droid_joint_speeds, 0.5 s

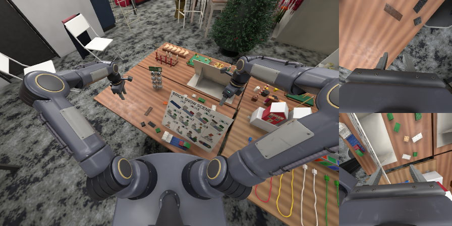R joints 22 19 18 96 -28 67 -37, 447 -321 327, 0 0 -100, 68 -73 0, 78. L joints 24 45 24 75 -40 67 -81, 559 317 232, 0 0 -100, -100 4 0, 42. Torso joints 576. Base. Head 0 58. Camera 41 0 835, 53 0 -85, 0 -100 0

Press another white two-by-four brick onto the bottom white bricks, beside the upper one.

[0.05, 0.62, -0.05, -0.61, -0.14, -0.04, -0.42, 0.29, 0.00, 0.00, 0.00, 0.01, 0.00, 0.00, 0.00, 0.62, 0.000, 0.000, 0.000, 0.000, 0.00, 0.00]
